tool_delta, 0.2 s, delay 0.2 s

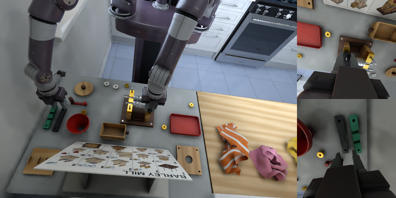R -324 663 366, -1 100 0, -100 -1 6, 37. L 94 582 340, 0 100 1, -100 0 5, 21. Base. Camera 716, 12 83 55, 99 -15 0

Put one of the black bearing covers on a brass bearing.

R500500500 L500499521500500500479 B500500500
